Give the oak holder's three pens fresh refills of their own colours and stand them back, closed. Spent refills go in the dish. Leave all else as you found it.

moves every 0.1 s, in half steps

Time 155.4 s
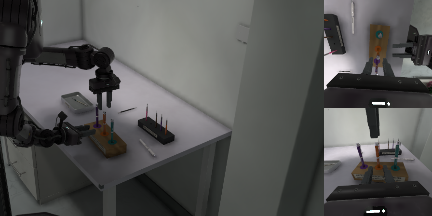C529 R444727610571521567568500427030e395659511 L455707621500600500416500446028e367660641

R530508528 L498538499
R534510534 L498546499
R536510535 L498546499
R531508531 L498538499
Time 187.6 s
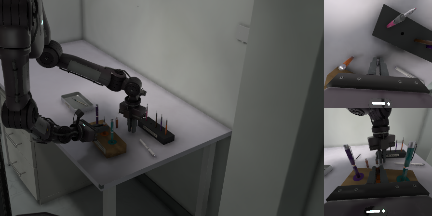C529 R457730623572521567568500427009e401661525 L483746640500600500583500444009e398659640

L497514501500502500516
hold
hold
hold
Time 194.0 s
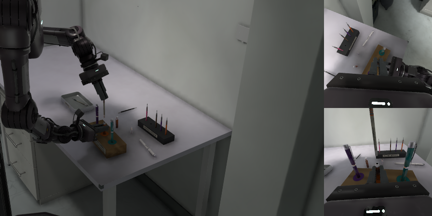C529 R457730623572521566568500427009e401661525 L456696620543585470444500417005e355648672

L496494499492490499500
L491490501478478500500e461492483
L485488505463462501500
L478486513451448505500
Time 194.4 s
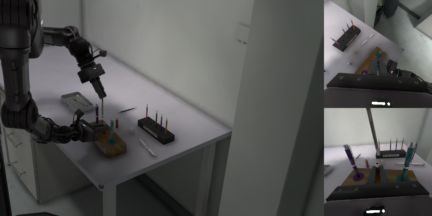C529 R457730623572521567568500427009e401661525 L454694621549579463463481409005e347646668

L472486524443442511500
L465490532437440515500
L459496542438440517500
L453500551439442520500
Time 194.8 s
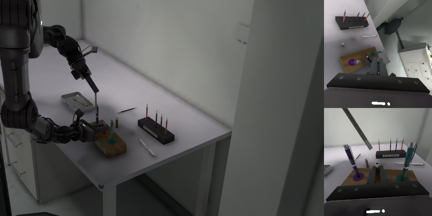C529 R457730623572521566568500427009e401661525 L445693629560566454508438422005e331639660

L452504561441444521500
L451508567444446519500
L450512575447448516500
L451516580449450515500
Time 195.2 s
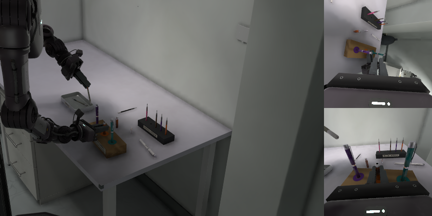C529 R457730623572521566568500427009e401661525 L435695645570555455542417464005e322632651

L453520585450452513500
L455524586450456513500
L456526588449460515500
L460530590449462517500
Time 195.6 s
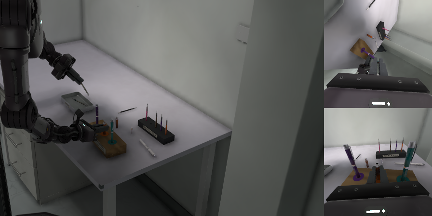C529 R457730623572521566568500427009e401661525 L425700665579547460556418514005e321631649

L462536590449466522500
L463542588450468526500
L466546585453470534500
L469552582456474539500
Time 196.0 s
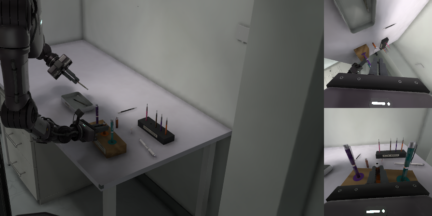C529 R457730623572521566568499427009e401661525 L417710685578549461563445555005e327635659

L472560575459476547500
L473566567464478551500
L477570555472478551500
L481570544478480547500
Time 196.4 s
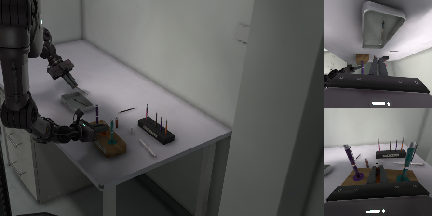C529 R457730623572521566568499427009e401661525 L412725699564565458564486576005e337637674

L486556527486486537500
L491538514493492525500
L494520504498496512500
hold
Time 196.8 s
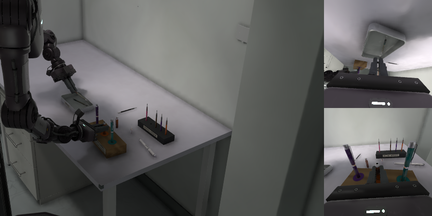C529 R457730623572521566568500427009e401661525 L410733702555572457561500580005e345638679

hold
hold
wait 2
L501496498
hold
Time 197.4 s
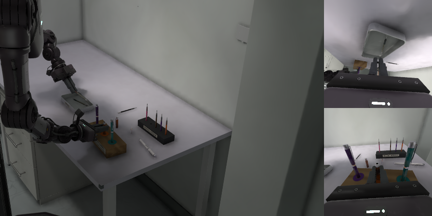C529 R457730623572521566568500427009e401661525 L411732702556572458561500579005e345638679

hold
hold
L498506499
L498514499
L498522499
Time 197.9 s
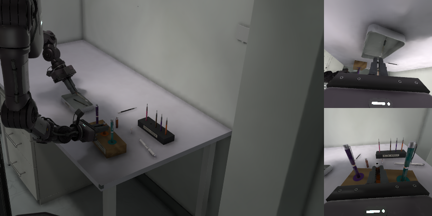C529 R457730623572521566568500427009e401661525 L410734702556571458561500579005e346638680

L499528497
L499530497
L498526499502498501500
L498520499
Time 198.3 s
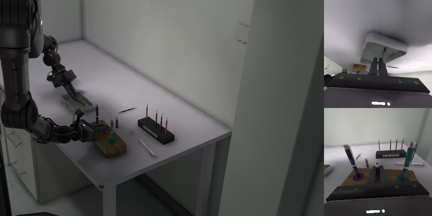C529 R457730623572521566568500427009e401661525 L410740702556572458560500580005e351640681

L497512497500500500512
L498504499
hold
hold
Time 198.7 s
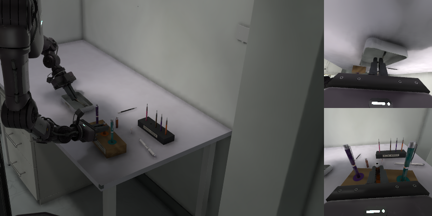C529 R457730623572521566568500427009e401661525 L410742702556572458560500580005e353641682

hold
hold
L499496497
L496488499
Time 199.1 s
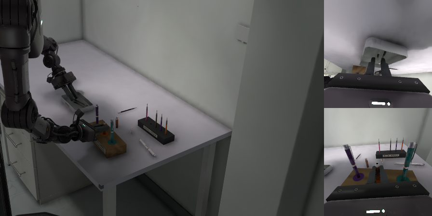C529 R457730623572521566568500427009e401661525 L410742702556572458560500580017e353641682

L494474500
L494452498506502496500
L499436491514508490500
L511428470525514484500
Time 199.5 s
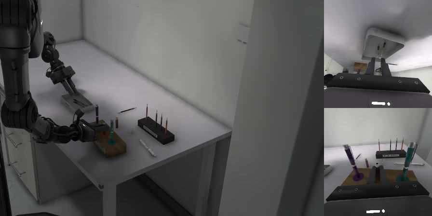C529 R457730623572521566568499427009e401661525 L410733702557572460562494578017e343638678

L528428453536520479500
L545438438542526479500
L560450431548530482500
L570460428551532483500
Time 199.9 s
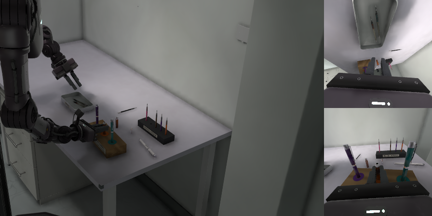C529 R457730623572521566568500427009e401661525 L419720690561574472572463558017e329636663

L576468428552532486500
L582474430554530488500
L585480434553530490500e505514476
L586486436552532494500
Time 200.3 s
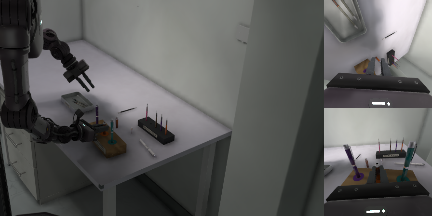C529 R457730623572521566568500427009e401661525 L437714675563577488578440520017e328637654

L587490439553532496500
L592492438549532499500
L592494438549532501500
L593496441548532503500
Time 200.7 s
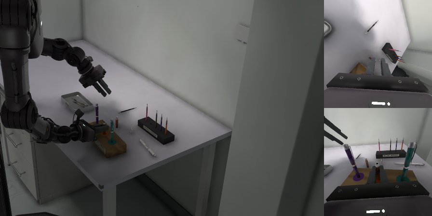C529 R457730623572521566568500427009e401661525 L457713662562578502577440477017e337645654

L595500442545532506500e588544529
L596502442541532509500e606542536
L596502444539532510500e621538530
L596504442537532514500e631530521
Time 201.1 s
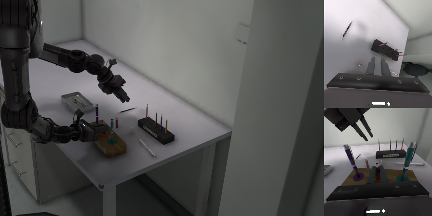C529 R457730623572521566568500427009e401661525 L478714649559580513570458443017e359655660

L596504442535534515500e637520511
L597500440530534516500
L597500440528534517500
L593496441525532518500
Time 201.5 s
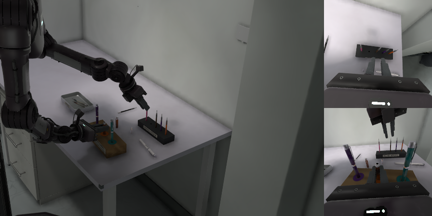C529 R457730623572521567568500427009e401661525 L500715637552583519556483419017e389657660

L583494444522528515500
L562494455515522510500
L538494472510514508500
L516494487505508504500
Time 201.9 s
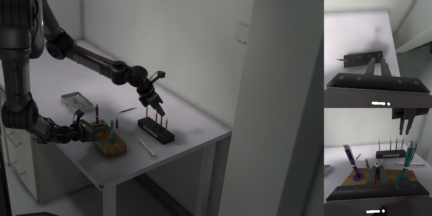C529 R457730623571521567568500427009e401661525 L515714627548585522542500409017e407654653

hold
L498498499
hold
L500500500
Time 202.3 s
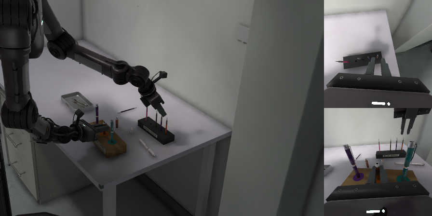C529 R457730623572521567568500427009e401661525 L515714627547585522541500409017e408654653

L502506501
L506512502
L512522507
L517530511
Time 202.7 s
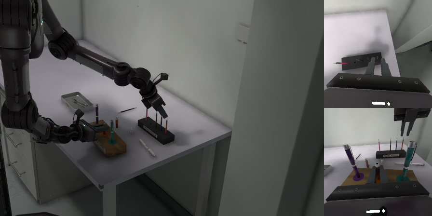C529 R457730623572521567568500427009e401661525 L517717628548585522541500409017e409654651

L518532509
L517530506
L511522506
L505514504500500500483
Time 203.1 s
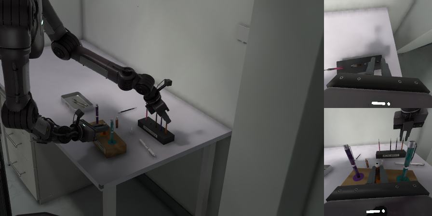C529 R457730623572521567568500427009e401661525 L521724630547585522541500409017e413652648

hold
L500500500
hold
hold
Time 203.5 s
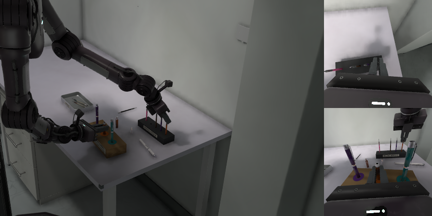C529 R457730623572521567568500427009e401661525 L521725630547585522541500409005e414652647

hold
L498496499
L498488499
L498478499
L496462499498502499500
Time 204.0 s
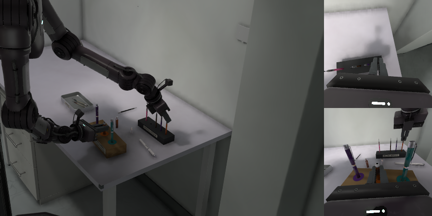C529 R457730623572521567568500427009e401661525 L521723630547585522541500409005e413652648

L493448497498506499500
L481438489496514499500
L462438481492526499500
L440442478491536496500e424522527
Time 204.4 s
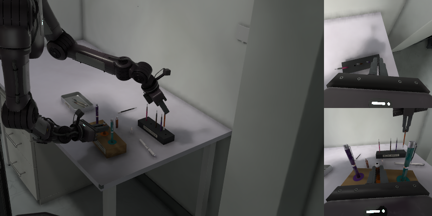C529 R457730623572521567568500427009e401661525 L517710627550586513530496405005e405655653

L421450477492544493500
L407460480493548489500
L401468484497548486500
L397474489497546484500
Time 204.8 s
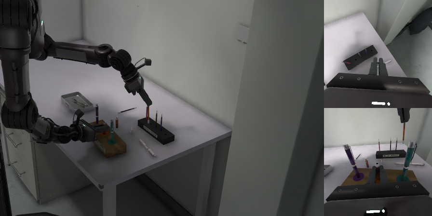C529 R457730623572521567568500427009e401661525 L498701623557582491496492400005e382658658

L393478494498544482500
L391484500498544482500
L390488502499544480500
L392492504499544480500
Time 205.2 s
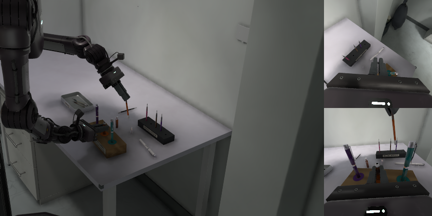C529 R457730623572521567568500427009e401661525 L475697624562573470463494407005e358651669

L393498507496542482500
L404508507494540483500
L419516504494538483500
L446518501495530485500
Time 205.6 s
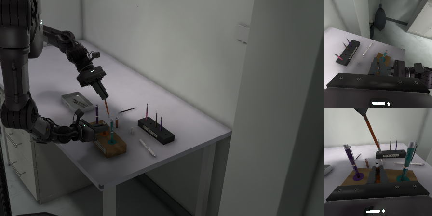C529 R457730623572521566568499427009e401661525 L454698625559563449436498423005e343635681

L468514499497520490500
L486508497498510495500
hold
hold
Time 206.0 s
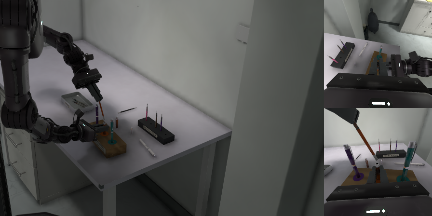C529 R457730623572521566568500427009e401661525 L450700625556559442429500430005e343633683

hold
L499502497502500501500
L501506496
L501510496
L501510498
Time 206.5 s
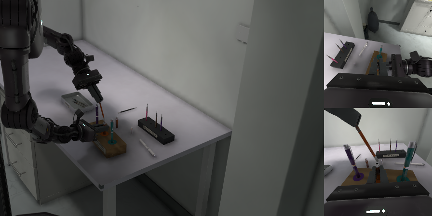C529 R457730623572521566568500427009e401661525 L451702625556560443429500430005e343634683

L498508499
L498508499
hold
L496504499
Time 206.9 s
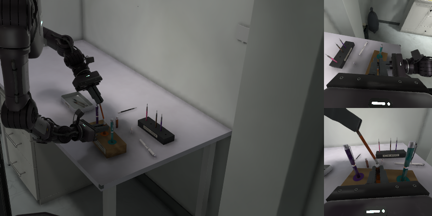C529 R457730623572521566568500427009e401661525 L451703625556559443429500430005e344634683

L496504500
L495504502
L492504504
L493502502503500503500
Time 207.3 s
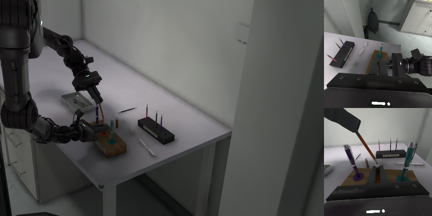C529 R457730623572521566568500427009e401661525 L450703626556559443429500430005e343634683

L503500493512500513500
L513496483520500520500
L517496478523500524500
L517498477524500522500
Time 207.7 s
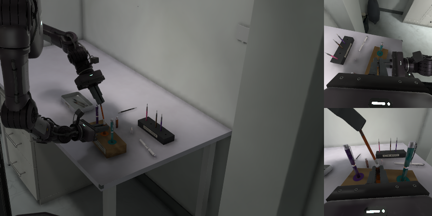C529 R457730623572521566568500427009e401661525 L452703623548573451429500430004e350638684

L517502477522500521500
L517504478520500520500
L511500487512500513500
hold
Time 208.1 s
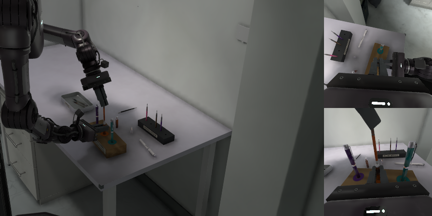C529 R457730623572521567568500427009e401661525 L456704620536586463429500430005e362645681

hold
hold
hold
L499504497
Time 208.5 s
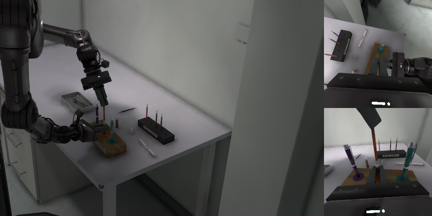C529 R457730623572521566568499427009e401661525 L456703620536585463429500430005e362645681

L500514496
L500526496
L499536497
L499546497
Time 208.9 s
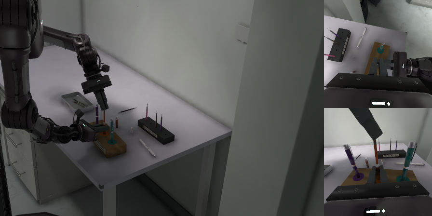C529 R457730623572521566568500427009e401661525 L456709619536585463429500430005e362646679

L499552497
L498550499
L498540499
L498526499
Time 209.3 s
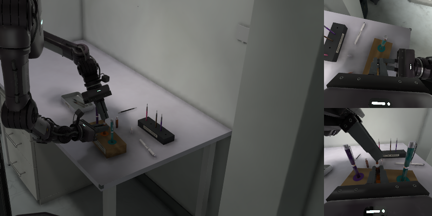C529 R457730623572521566568500427009e401661525 L456720619536585463429500430005e362647677

L499514497503500499517
hold
L499500497500500500500
hold
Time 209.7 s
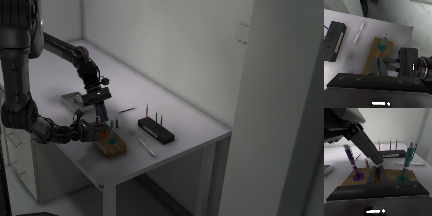C529 R457730623572521567568500427009e401661525 L456722619537586463429500430005e362648677

hold
hold
L498496499
L497488501
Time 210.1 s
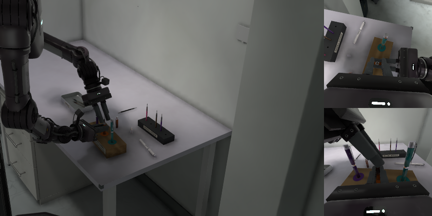C529 R457730623572521566568500427009e401661525 L456722619537585463429500430022e362648677

L497480503
L497464503499496504500
L499452504497488507503
L511456511494472515500
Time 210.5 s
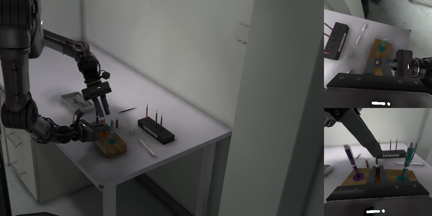C529 R457730623572521566568500427009e401661525 L456714620536586464432498427022e361647678

L522470515490454522500
L535490520489440530500
L543510522489430536500
L548524525490424537500
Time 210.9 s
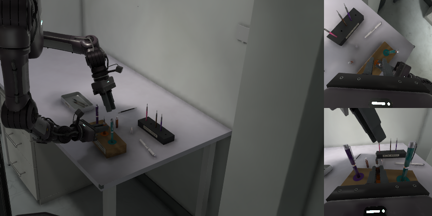C529 R457730623572521566568500427009e401661525 L463712625531591471471480406025e369653670

L547534528493422536500
L546540530496422533500
L544546531499424532500
L542550531503426531500
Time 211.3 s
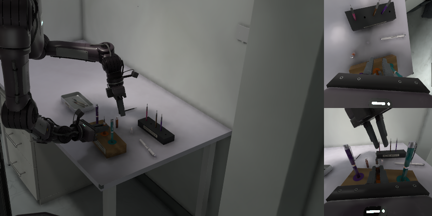C529 R457730623572521567568500427009e401661525 L474721632520596482533476409025e383659657

L539554532507428528500
L534556530512436526500
L526556527512446524500
L516544521513460518500
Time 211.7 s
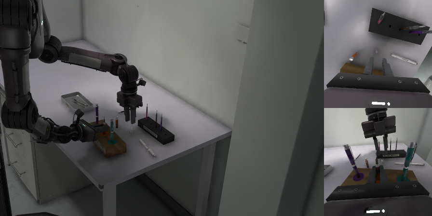C529 R457730623572521567568500427009e401661525 L482734638504600495575494435025e397658651

L506528513511474511500
L502512505
L499502502
L498500499501500498500
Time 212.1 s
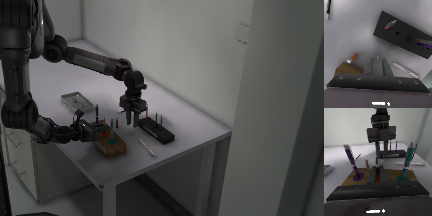C529 R457730623572521567568500427009e401661525 L483738640500600500583500444025e401657651

hold
L498498499
hold
L498502499
L498510499
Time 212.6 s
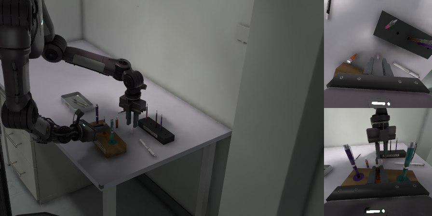C529 R457730623572521567568500427009e401661525 L483738640500600500583500444025e400657651

L500518500
L500526500
L498530499
L498530499
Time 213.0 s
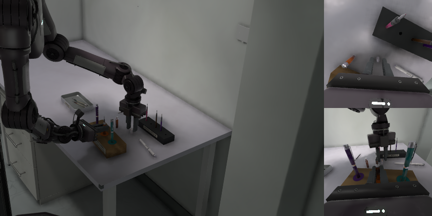C529 R457730623572521567568500427009e401661525 L483744640500600500583500444025e402656652

L498522499
L498512499500500500475
L498506499
hold
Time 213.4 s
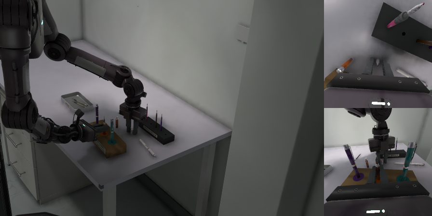C529 R457730623572521567568500427009e401661525 L483748640500600500583500444025e404656652

hold
hold
hold
L498496499500498500500
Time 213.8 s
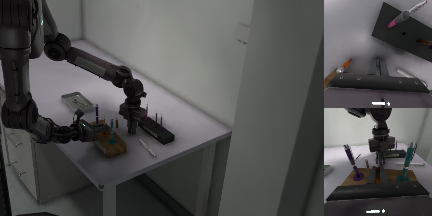C529 R457730623572521567568500427009e401661525 L483748640500600500583500444009e404656652

L498490499501496498500
L499482497501490496500
L498470499502472494500
L499458497504454489500
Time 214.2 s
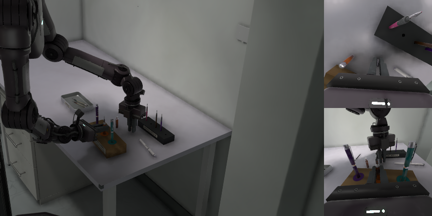C529 R457730623572521567568500427009e401661525 L483744640502600501588498453009e400657651

L495450496504434484500
L493448495503418482500
L489448489501412481500e449508498
L480446484500412483500
